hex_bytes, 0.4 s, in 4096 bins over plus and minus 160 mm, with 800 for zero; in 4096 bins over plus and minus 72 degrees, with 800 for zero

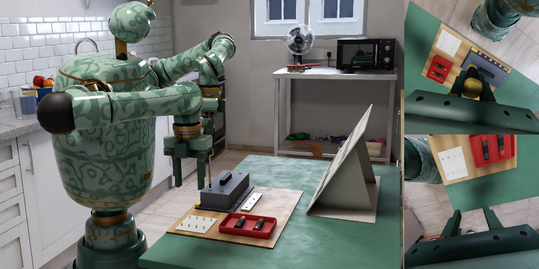R -43 391 1094, 0 100 1, 92 0 -39, 50. L 12 339 1346, -3 100 -2, 7 2 100, 29. Base. Camera 568, -1 24 97, 100 3 0

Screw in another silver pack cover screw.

8008008008008008008BC80280C80080F80125FFFF800800800
